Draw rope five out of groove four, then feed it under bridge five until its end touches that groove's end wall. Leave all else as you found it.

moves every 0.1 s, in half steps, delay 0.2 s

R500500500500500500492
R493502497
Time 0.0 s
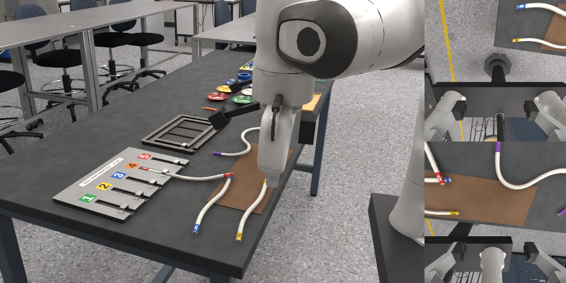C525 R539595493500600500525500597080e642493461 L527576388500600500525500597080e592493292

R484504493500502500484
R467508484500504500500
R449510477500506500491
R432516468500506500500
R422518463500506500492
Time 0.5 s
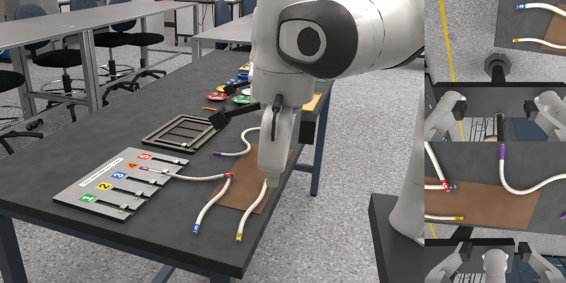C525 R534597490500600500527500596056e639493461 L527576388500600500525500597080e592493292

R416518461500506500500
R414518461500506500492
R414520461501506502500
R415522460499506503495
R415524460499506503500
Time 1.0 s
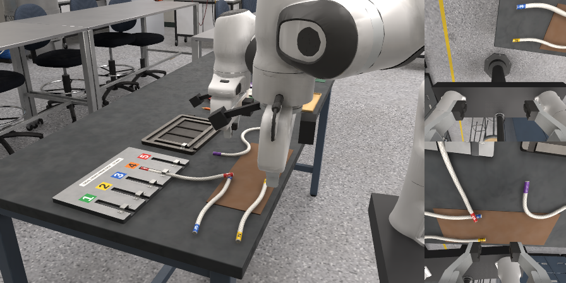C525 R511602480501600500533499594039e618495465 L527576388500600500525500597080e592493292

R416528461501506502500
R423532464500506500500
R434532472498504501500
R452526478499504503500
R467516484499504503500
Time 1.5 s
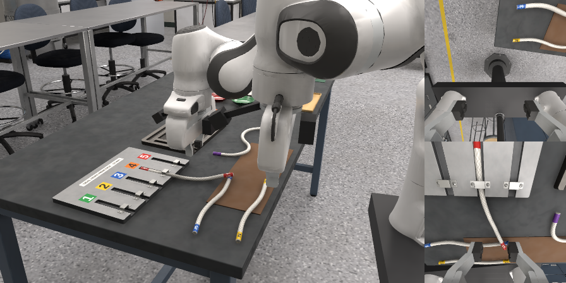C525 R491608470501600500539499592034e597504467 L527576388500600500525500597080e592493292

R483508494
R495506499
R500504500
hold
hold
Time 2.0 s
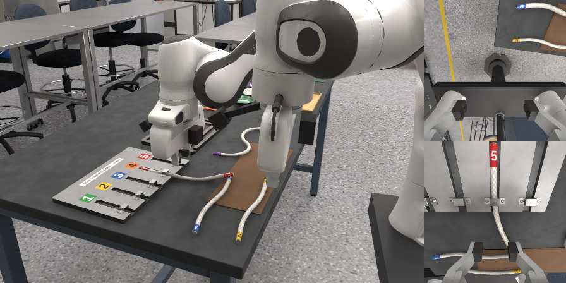C525 R483613466500600500541500591034e589509468 L527576388500600500525500597080e592493292

hold
R500502500
R499516503
R497532507
R496550509
R497558507
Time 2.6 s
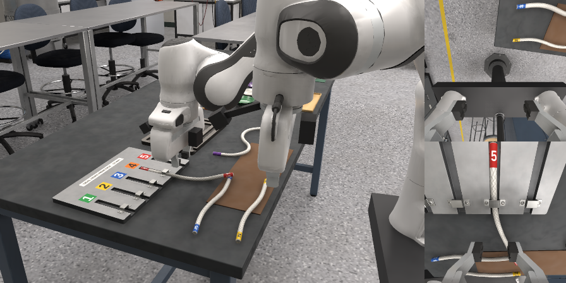C525 R482615466500600500541500591034e589509468 L527576388500600500525500597080e592493292

R499550503
R500532500
R500514500
hold
hold
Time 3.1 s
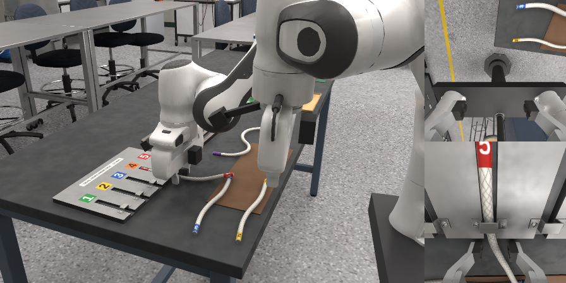C525 R482627468500600500541500591034e583514469 L527576388500600500525500597080e592493292

R500498500500500500466
R500500500
hold
hold
hold
hold
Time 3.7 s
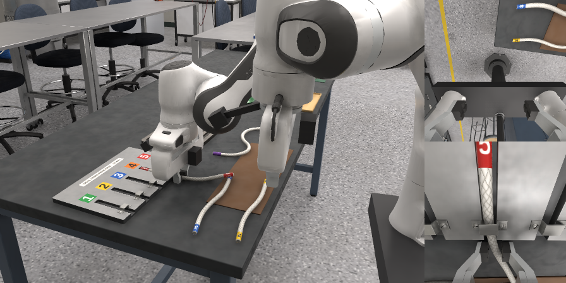C525 R482627468500600500541500591009e583514469 L527576388500600500525500597080e592493292

hold
hold
R505494497497500490500
R511486496491500482500
R516476493490502476500
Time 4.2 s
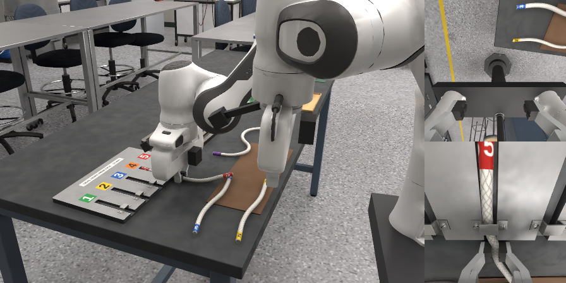C525 R482627468501600499541500591008e583514469 L527576388500600500525500597080e592493292

R524466490487502470500
R531456486485500467500
R536448483485500467500
R538446482486500469500
R534444487488500472500
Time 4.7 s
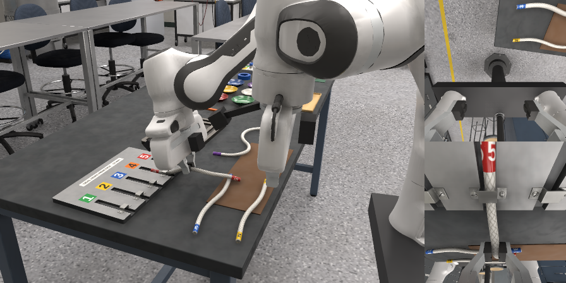C525 R489619465526596488541500591008e582514470 L527576388500600500525500597080e592493292

R525442495490500480500
R515440502494500490500
R508446521
R505460539
R507480547
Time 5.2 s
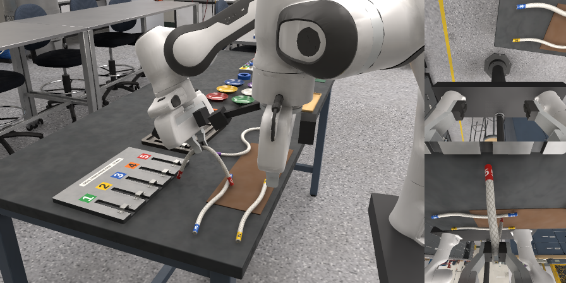C525 R496604463542589481541500591008e585512471 L527576388500600500525500597080e592493292

R511494542
R511502531
R505502520
R502504511502500499500
R499506505
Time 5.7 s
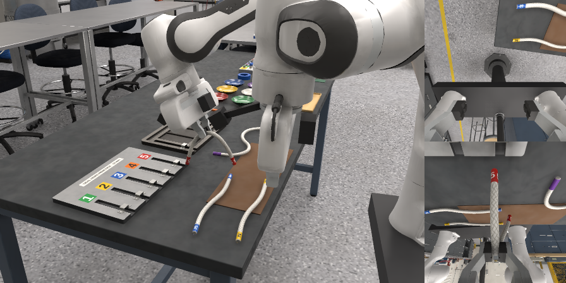C525 R498599474542588480541500591008e587511473 L527576388500600500525500597080e592493292

R499506503
R499504503
hold
hold
hold
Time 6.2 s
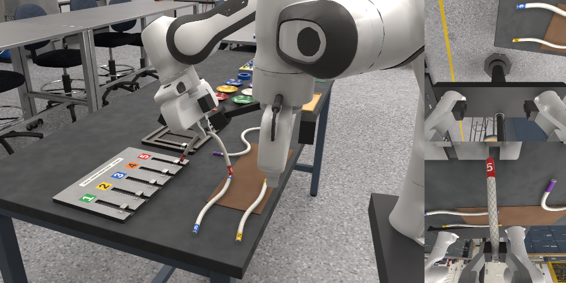C525 R498600475543588481541500591008e587511474 L527576388500600500525500597080e592493292

hold
hold
hold
hold
hold
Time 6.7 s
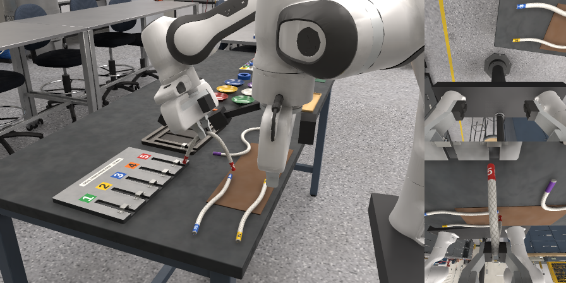C525 R498600475543588481541500591008e587511474 L527576388500600500525500597080e592493292

hold
hold
hold
R498506508
R495510515
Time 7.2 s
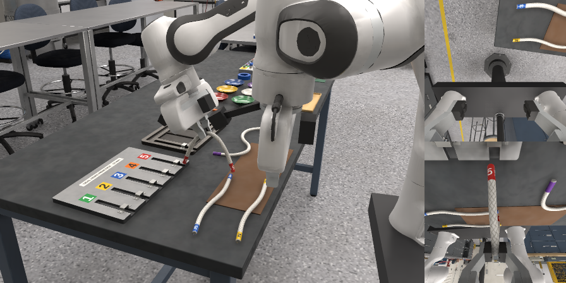C525 R498600475543588481541500591008e587511474 L527576388500600500525500597080e592493292

R492508514
R492504507
R494508501
R496512500
R496514498
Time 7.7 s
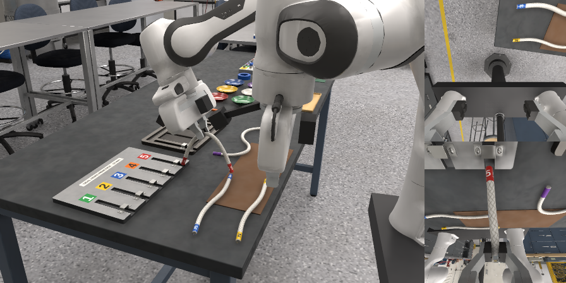C525 R496602478543588481541500591008e585513475 L527576388500600500525500597080e592493292

R501514495
R512518493
R524522490
R531530486
R530536484
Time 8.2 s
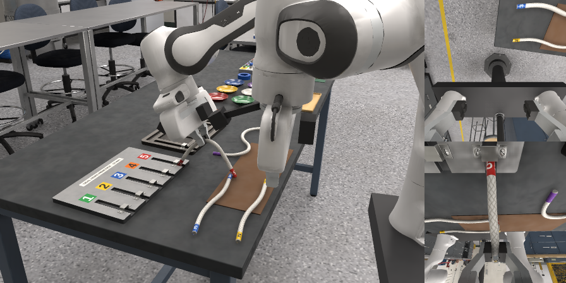C525 R498607477543588481541500591008e584513475 L527576388500600500525500597080e592493292

R522540487
R513538490
R502534496
R492528502501500502500
R474524511506500515500
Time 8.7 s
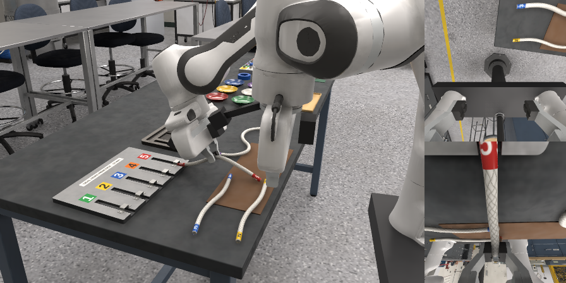C525 R504617473543588481541500591008e586512474 L527576388500600500525500597080e592493292

R458524516513500530500
R450522521514500536500
R448522522517500536500
R454520520516500535500
R465516516515500533500
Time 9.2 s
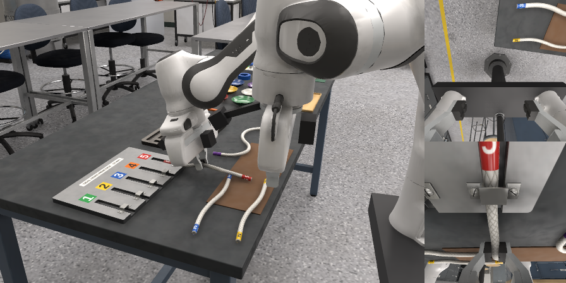C525 R494624477524596489541500591008e585513474 L527576388500600500525500597080e592493292

R475512513512500528500
R484508507509500518500
R492502502505500509500
R498500501
hold
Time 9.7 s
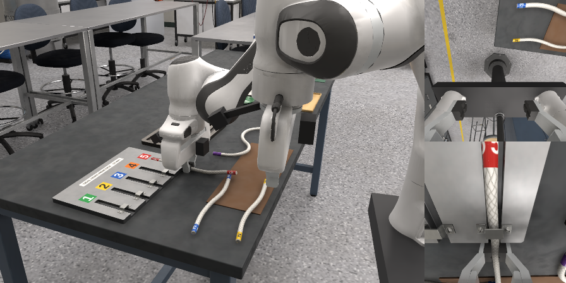C525 R486627480502600499541500591008e585512472 L527576388500600500525500597080e592493292

hold
hold
hold
hold
hold
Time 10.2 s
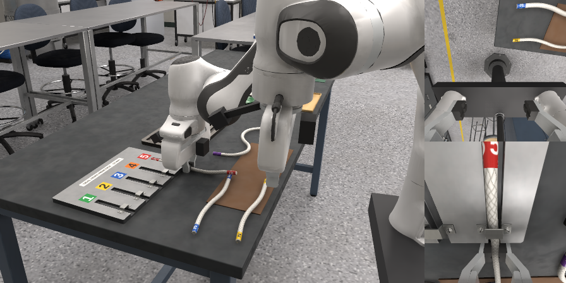C525 R486627480500600500541500591008e585512472 L527576388500600500525500597080e592493292

hold
hold
hold
hold
hold
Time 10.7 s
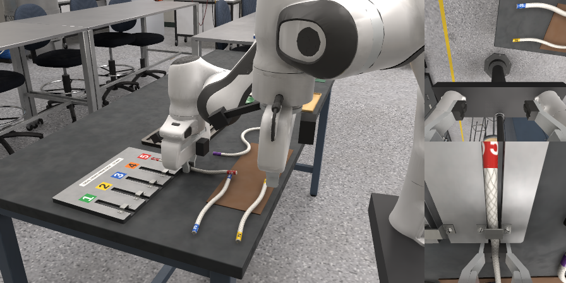C525 R486627480500600500541500591008e585512472 L527576388500600500525500597080e592493292

hold
hold
hold
hold
hold
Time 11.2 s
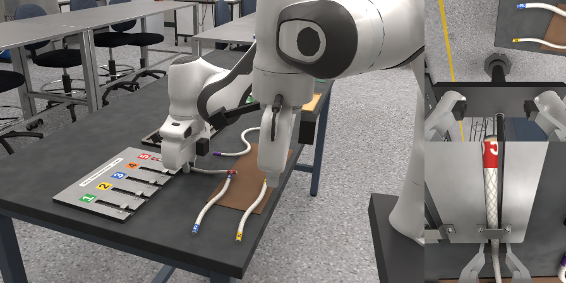C525 R486627480500600500541500591008e585512472 L527576388500600500525500597080e592493292

hold
hold
hold
hold
hold
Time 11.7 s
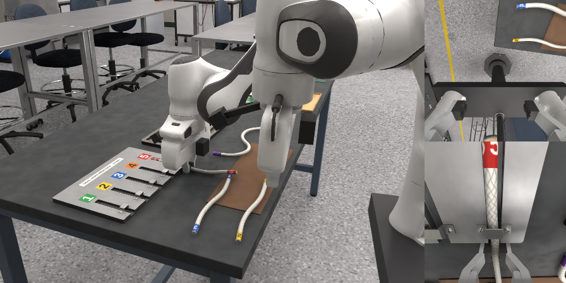C525 R486627480500600500541500591008e585512472 L527576388500600500525500597080e592493292

hold
hold
hold
hold
hold
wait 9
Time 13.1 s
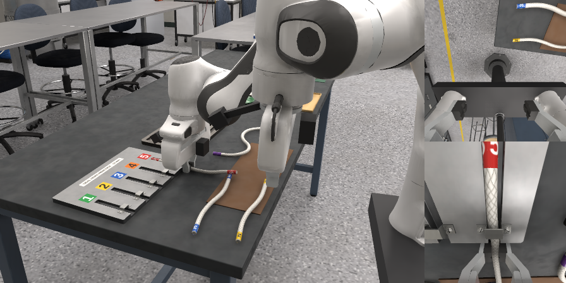C525 R486627480500600500541500591008e585512472 L527576388500600500525500597080e592493292

hold
hold
hold
hold
hold
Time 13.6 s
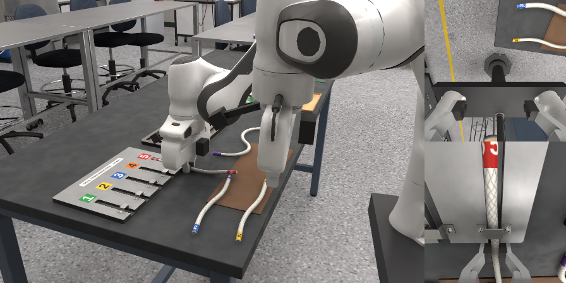C525 R486627480500600500541500591008e585512472 L527576388500600500525500597080e592493292

hold
hold
hold
hold
hold
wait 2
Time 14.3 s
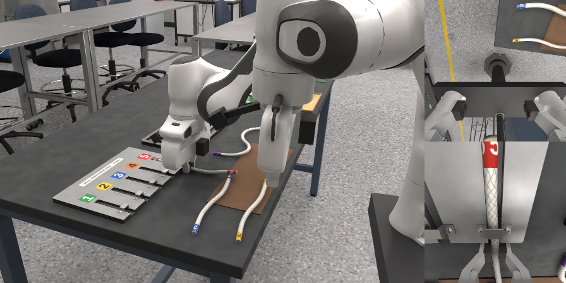C525 R486627480500600500541500591008e585512472 L527576388500600500525500597080e592493292

hold
hold
hold
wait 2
R498500501
R497500502
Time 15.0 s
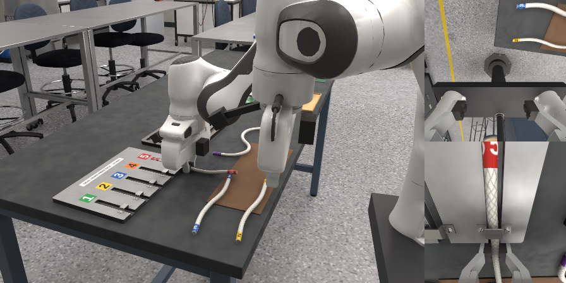C525 R486627480500600500541500591008e585512472 L527576388500600500525500597080e592493292

hold
hold
hold
hold
hold
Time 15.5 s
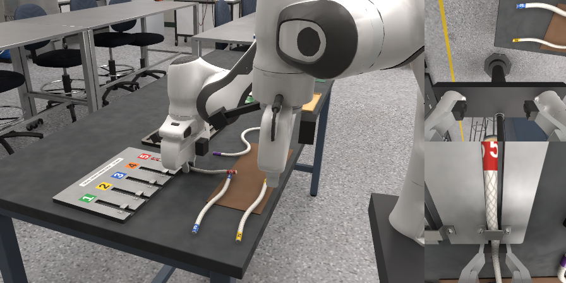C525 R486627481501600500541500591008e585512472 L527576388500600500525500597080e592493292

hold
hold
hold
hold
hold
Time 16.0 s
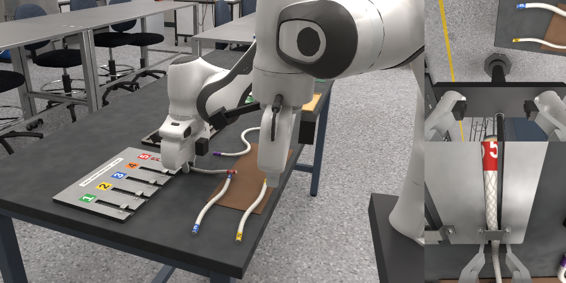C525 R486627481501600500541500591008e585512472 L527576388500600500525500597080e592493292

R498500501500500500522
hold
hold
hold
hold
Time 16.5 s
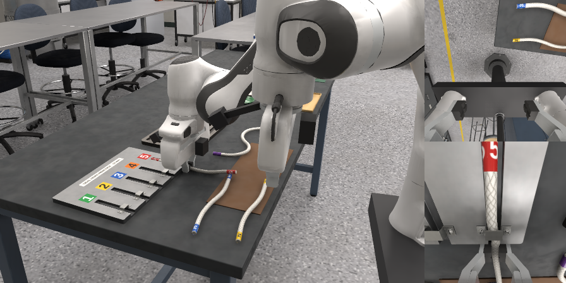C525 R486627481501600500541500591008e585512472 L527576388500600500525500597080e592493292

hold
R501500497500500500517
R502490499
R502474499500500500518
R503450498
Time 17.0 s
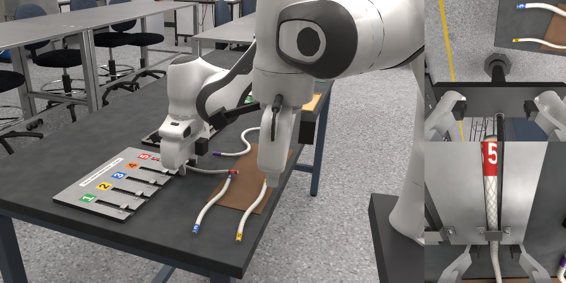C525 R486627481501600500542500591047e585512472 L527576388500600500525500597080e592493292

R509432495500500500515
R513422495
R516424493
R513444495
R510464497
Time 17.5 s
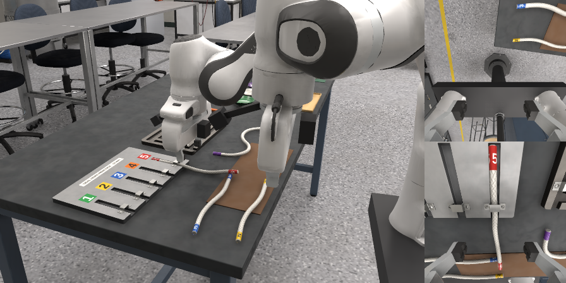C525 R488613480500600500542500591080e593506470 L527576388500600500525500597080e592493292

R504486500
R500494500
hold
hold
R498516501
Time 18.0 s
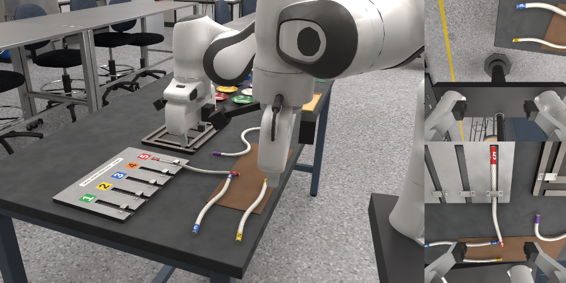C525 R490604479500600500542500591080e598503469 L527576388500600500525500597080e592493292

R494536501
R490560503
R489572504
R490574503
R494566501
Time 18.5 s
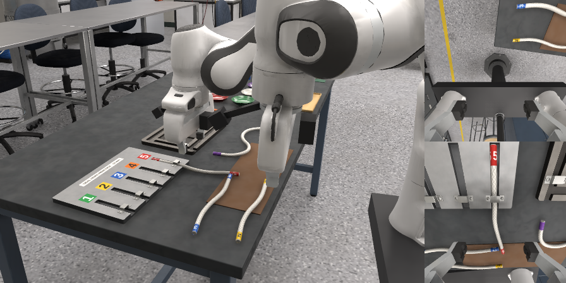C525 R488611479501600500542500591080e594506470 L527576388500600500525500597080e592493292

R498550501
R500534500
R500516500
hold
hold
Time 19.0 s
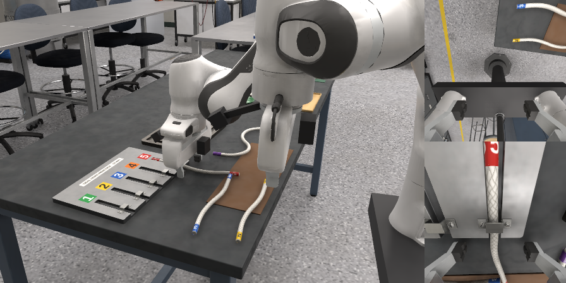C525 R487627480501600500542500591080e586512472 L527576388500600500525500597080e592493292

R500498500500500500460
R500500500500500500460
R500500500500500500460
hold
R500500500500500500460
R500500500500500500460
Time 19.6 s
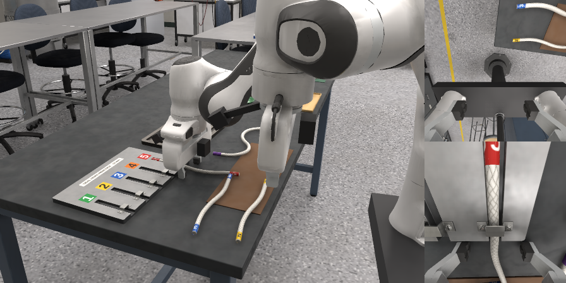C525 R487628480500600500541500591059e585512472 L527576388500600500525500597080e592493292

hold
hold
hold
hold
hold
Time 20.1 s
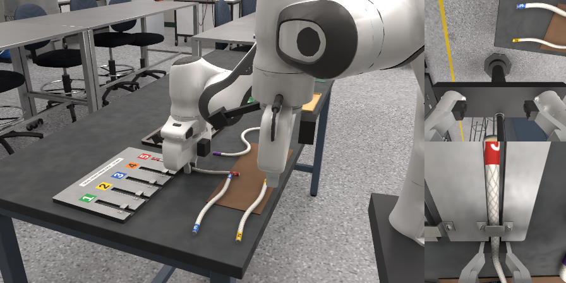C525 R487628480500600500541500591008e585512472 L527576388500600500525500597080e592493292

hold
R497500502
hold
R498500501
hold
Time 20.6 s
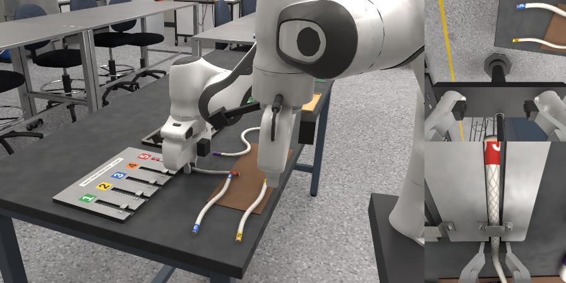C525 R487627480500600500541500591008e585512472 L527576388500600500525500597080e592493292

hold
hold
R498500501500500500522
hold
R500500500
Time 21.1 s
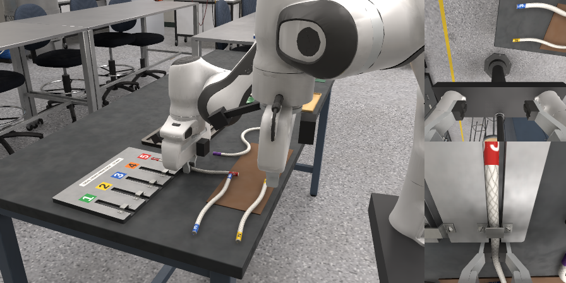C525 R486627480501600500541500591008e585512472 L527576388500600500525500597080e592493292

hold
hold
hold
R500498500500500500518
R500488500
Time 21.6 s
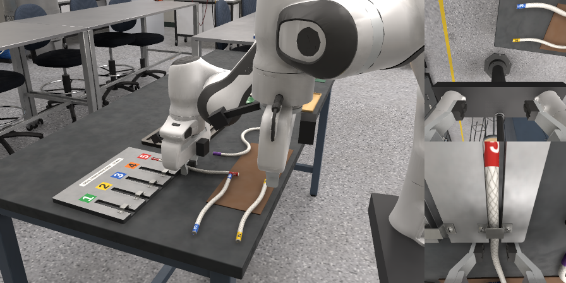C525 R486627480501600500542500591030e585512472 L527576388500600500525500597080e592493292

R502472499500500500518
R505448497
R509432495500500500514
R511422496
R513426495
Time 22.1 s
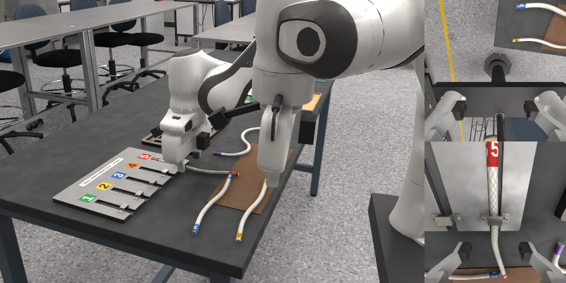C525 R487621480500600500542500591066e588509471 L527576388500600500525500597080e592493292

R510444497
R505466497
R502486499
hold
hold
